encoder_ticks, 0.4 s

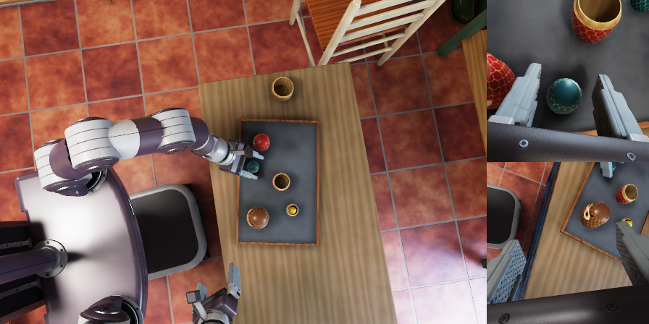R joints 23 3 21 134 58 43 -8, 319 -159 300, 17 55 -82, 88 29 38, 94. L joints 1 43 59 75 145 41 2, 497 111 51, 58 -36 -73, -54 -84 0, 54. Torso joints 869. Base. Camera 414 -14 1416, 4 11 -99, 97 -26 1
2310,2085,2285,3574,2709,2532,1956,94,2055,2534,2721,2900,3703,2511,2073,54,869,0,0,2048

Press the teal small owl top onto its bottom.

2310,2086,2285,3574,2709,2532,1957,94,2056,2538,2721,2897,3702,2511,2072,14,869,0,0,2048
